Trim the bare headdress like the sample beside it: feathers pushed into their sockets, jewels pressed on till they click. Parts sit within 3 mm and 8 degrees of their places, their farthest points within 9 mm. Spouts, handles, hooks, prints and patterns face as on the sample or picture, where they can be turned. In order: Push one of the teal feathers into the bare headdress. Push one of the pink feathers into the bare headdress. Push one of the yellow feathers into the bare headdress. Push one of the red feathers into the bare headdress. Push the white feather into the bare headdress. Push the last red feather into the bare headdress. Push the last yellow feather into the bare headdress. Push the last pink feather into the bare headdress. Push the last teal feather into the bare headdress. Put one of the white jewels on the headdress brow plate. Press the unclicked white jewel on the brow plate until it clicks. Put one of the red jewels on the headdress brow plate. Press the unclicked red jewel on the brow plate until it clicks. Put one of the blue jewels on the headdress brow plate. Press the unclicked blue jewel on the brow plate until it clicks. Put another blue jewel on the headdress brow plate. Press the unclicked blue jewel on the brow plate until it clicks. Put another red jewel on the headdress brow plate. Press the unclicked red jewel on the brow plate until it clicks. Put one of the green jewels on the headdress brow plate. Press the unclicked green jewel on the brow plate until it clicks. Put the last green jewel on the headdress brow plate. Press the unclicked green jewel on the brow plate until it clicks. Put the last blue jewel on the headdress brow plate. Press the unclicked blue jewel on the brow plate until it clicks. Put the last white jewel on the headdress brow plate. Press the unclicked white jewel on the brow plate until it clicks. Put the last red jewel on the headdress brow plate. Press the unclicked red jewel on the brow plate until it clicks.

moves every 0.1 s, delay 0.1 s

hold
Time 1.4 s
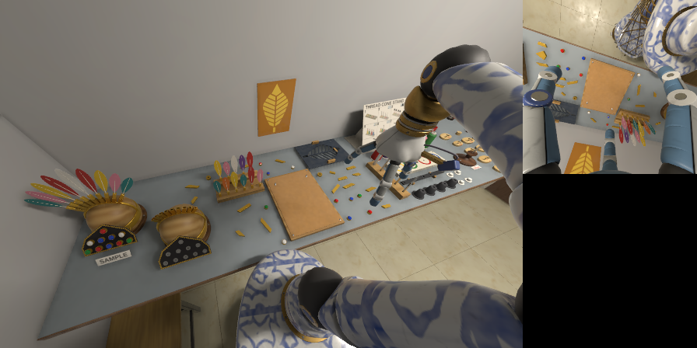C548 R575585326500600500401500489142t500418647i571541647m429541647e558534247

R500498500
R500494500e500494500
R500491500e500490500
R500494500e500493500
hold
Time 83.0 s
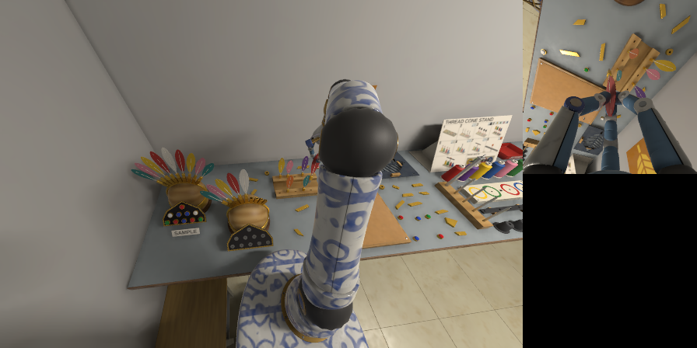C548 R553613373496600501489499599000t500494646i504505645m495505645e532535296

R464478467499500503500
R464478467499500503500
R463480470499500503500
R459483476499500504500
R455487483499500504500
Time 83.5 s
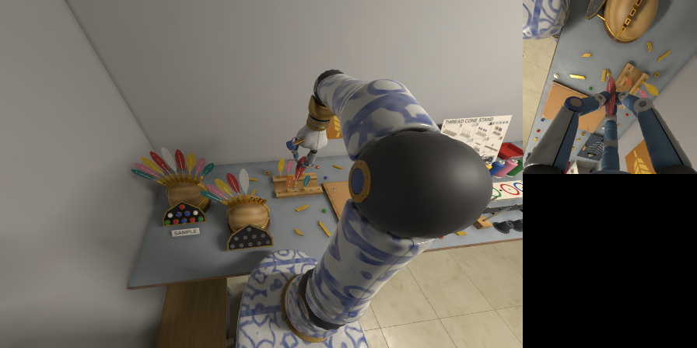C548 R533601355492600501489498599000t500494646i504505645m495505645e535529274

R451492490499500504500
R448495496499500504500
R451498499499500504500
R458500499500500504500
R471501499
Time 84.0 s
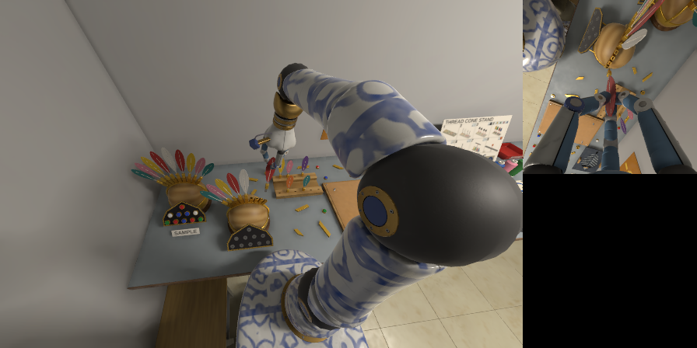C548 R507597350485599500489499599000t500494646i504505645m495505645e534529270

R484502500
R493502501
R498500500500500501500
hold
R501500500
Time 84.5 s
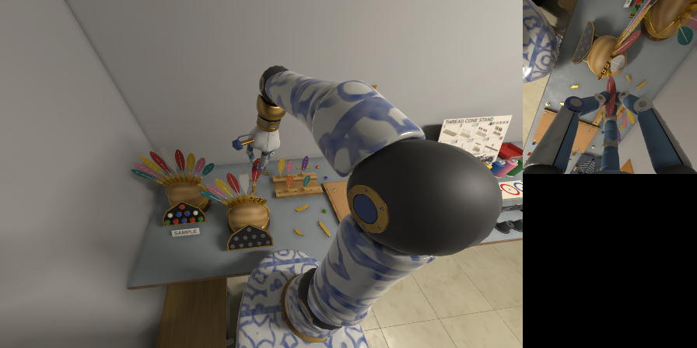C548 R498598349483599500490498599000t500494646i504505645m495505645e532529272

hold
hold
R500504498500501501500
R500508497500502501500
R500512497499503500500
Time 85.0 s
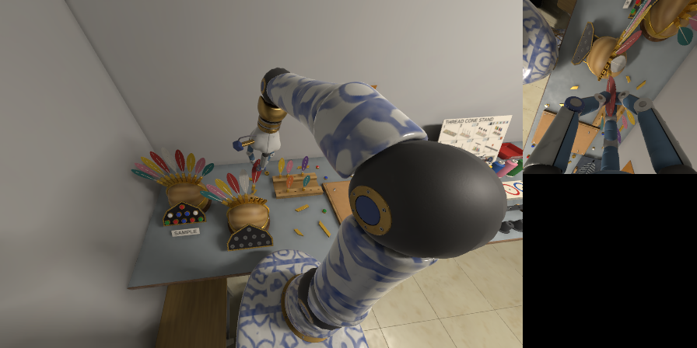C548 R498599349482598500491498600000t500494646i504505645m495505645e533529271

R500513497499503500500
R499512498
R499509499
R499508499
R498508500
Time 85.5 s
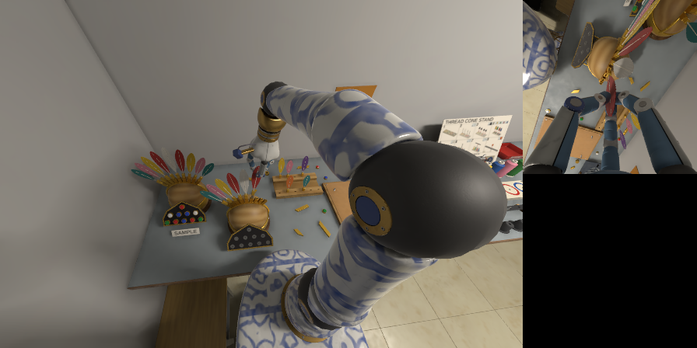C548 R497606348482598500494499600000t500494646i504505645m495505645e533529271

R499506500
R499506500
hold
R499503500500500500500
hold
hold
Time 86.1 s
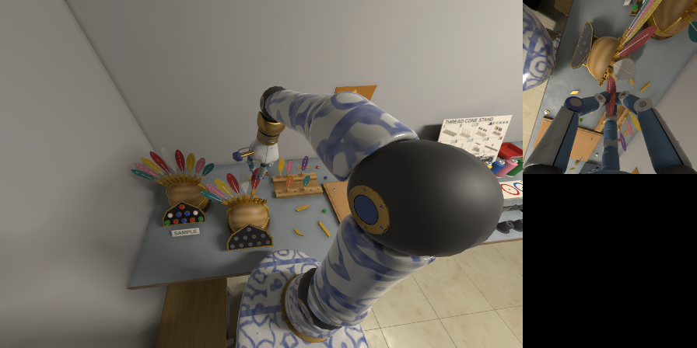C548 R497607348482598500494499600000t500494646i504505645m495505645e532529272

R499504500
R499506500
R498508500
R497510500
R497511500
R498510500
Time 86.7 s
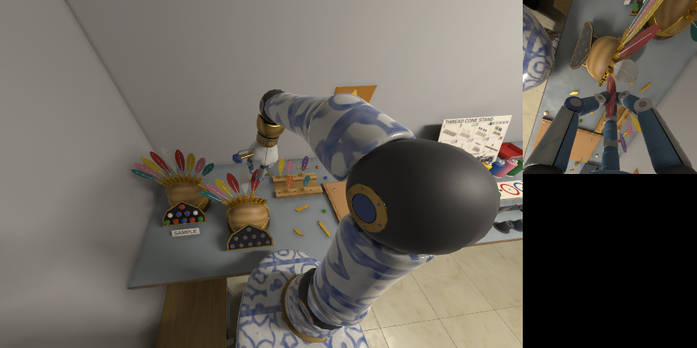C548 R497610348482598500494499600000t500494646i504505645m495505645e532529272

R498508500
R498509499
hold
hold
hold
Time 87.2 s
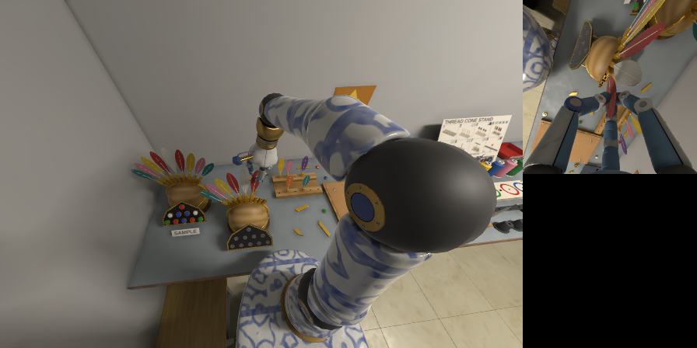C548 R496611348482598501494498600000t500495645i504505645m496506644e532529273

R497507500t500523484i473483476m526483477
R498506500t500501500i499500500m501500500
R498505500t500499500i501500500m499500500
R499503500t500498500i501500500m499500500
R500498500t500499499m500499499
R501496500t500498499i501500499m499500499
Rt500491500i507503500m493503500
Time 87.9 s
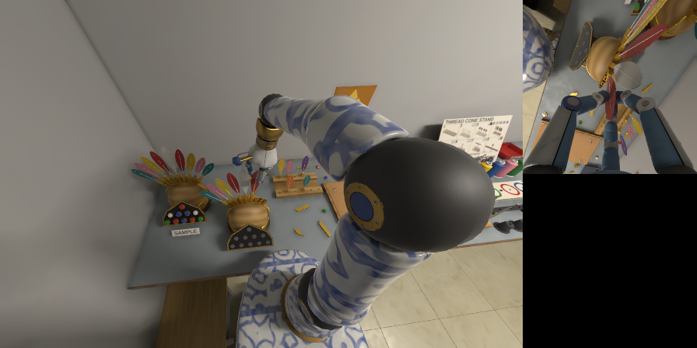C548 R496611348482598500494499600004t500491646i507507646m493507646e532529273

R500496500t500483500i513505500m487505501
R502489500t500486501i512505501
R504481501t500493501m491503501
R508474504i504502500
R511471508500500498500
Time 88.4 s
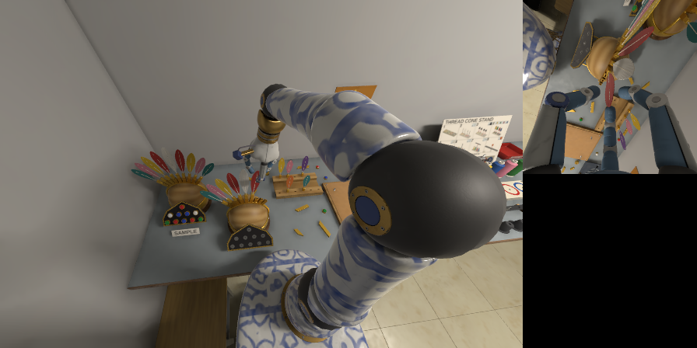C548 R498605348482598500494499600032t500475646i520512647m480512646e532529271

R516481517500499496500
R521496527500499495500i501500500
R522510535500499494500
R522521538500498494500
R521527539500498494500
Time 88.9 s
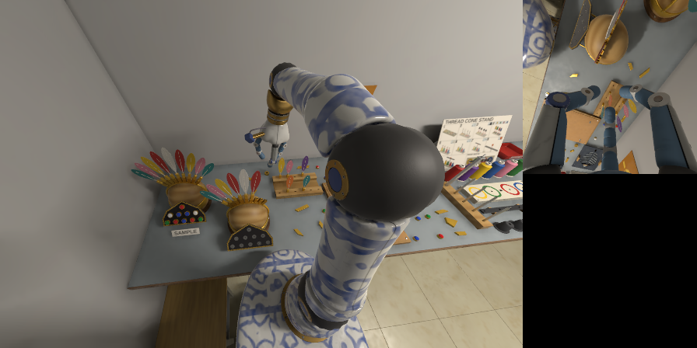C548 R508601361490599500492500600034t500475647i521513646m479513647e529530280

R519528540501499495500e485513537
R516528540501499495500
R515529540501499495500
R515531541
R513531541502500498500
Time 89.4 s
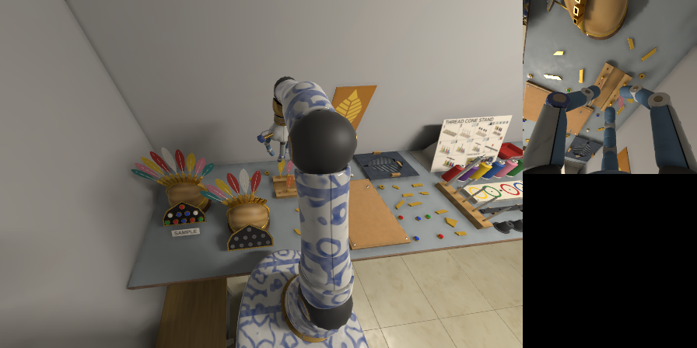C548 R518617383499600499489501599034t500475647i521513646m478513647e522538302

R511533540
R509534539501499499500
R508534536
R507532532
R505524523
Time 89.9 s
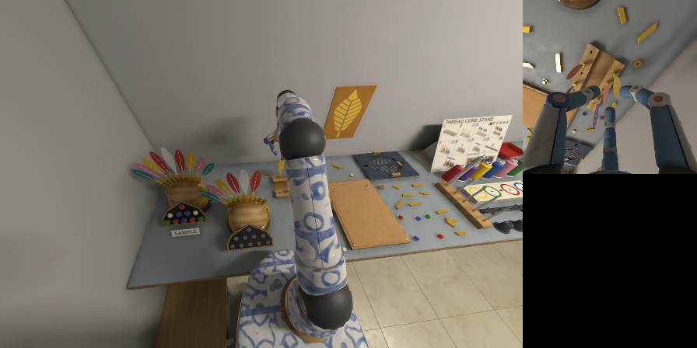C548 R524635404500600499489501599034t500475647i521513646m478513647e521554323

R503516514
R501507507
R500502502
hold
hold
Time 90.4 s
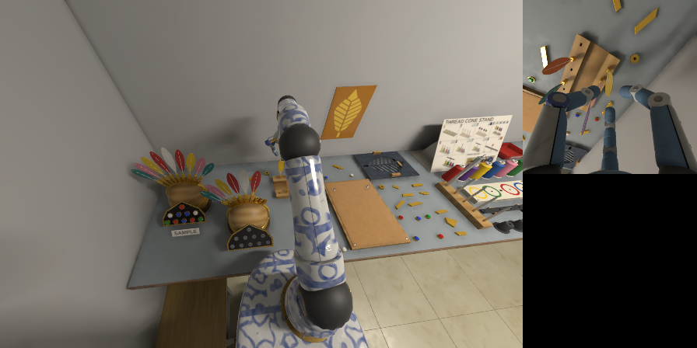C548 R525641410500600500489500599034t500475647i521513646m478513647e522562330

R501504500
R502510499
R503517499
R503521499
R502521499
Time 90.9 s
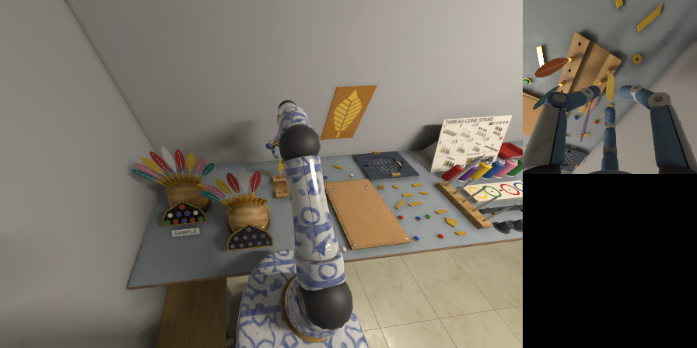C548 R526646410500600500489500599034t500475647i521513646m478513647e522562331

R501519498
R500513498
R500507499
hold
hold
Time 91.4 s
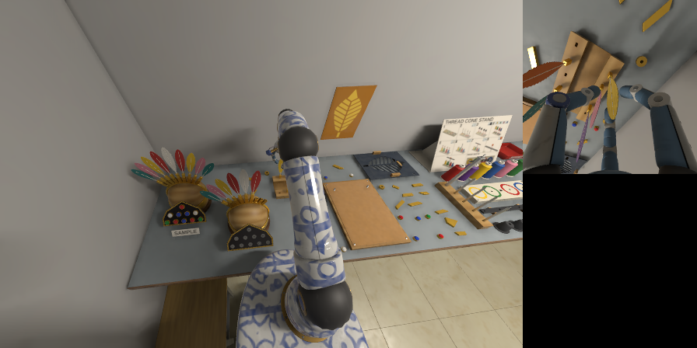C548 R526654409500600500489500599034t500475647i521513646m478513647e522564332

hold
R500500499
Rt500503500i498499500m502499500
Rt500505500i496498500m504497500
Rt500505500
Rt500505500i496497500m504497500
Rt500505500i496497500m505498500
Rt500505500i496497500m505498500
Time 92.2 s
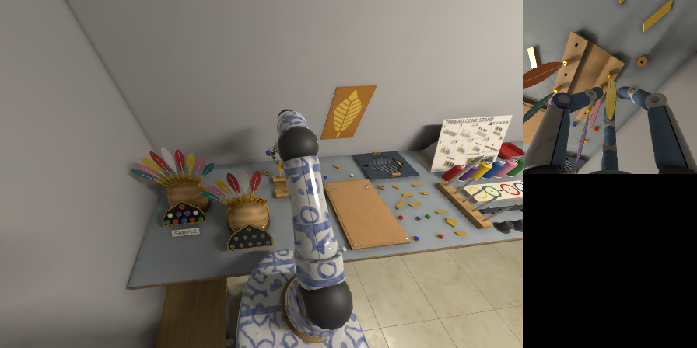C548 R526654409500600500489500599024t500481647i518510646m482510647e522564332

Rt500505500i496498500m505498500
Rt500505500i496498500m505497500
Rt500505500i496498500m504497500
Rt500505500i496497500m505497500
Rt500505500i496497500m505497500
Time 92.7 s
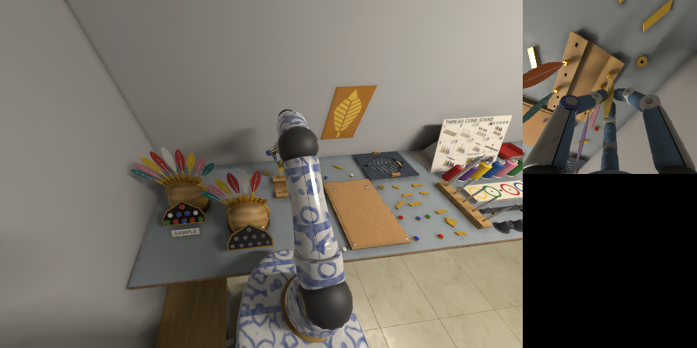C548 R526654409500600500489500599009t500489647i512507647m489506647e522564332

Rt500500499i495497500m501499500
Rt500500499i495497499
Ri494496499
Rt500519490i480488486m522487485
Rt500534475i465479464m538477461
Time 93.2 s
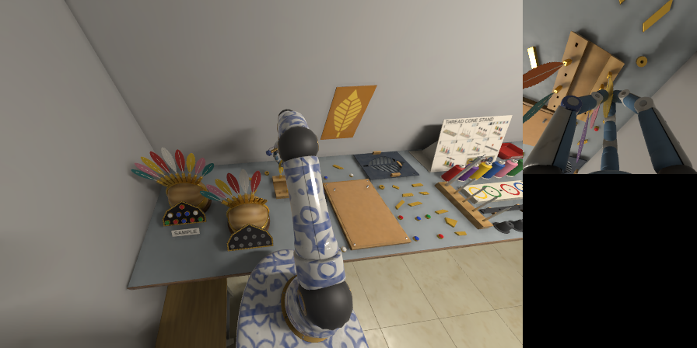C548 R526654409500600500489500599004t500489647i507504647m491506647e522564332

Rt500542461i459475441m544474440
Rt500540462
Rt500539464m542475442
hold
hold
hold
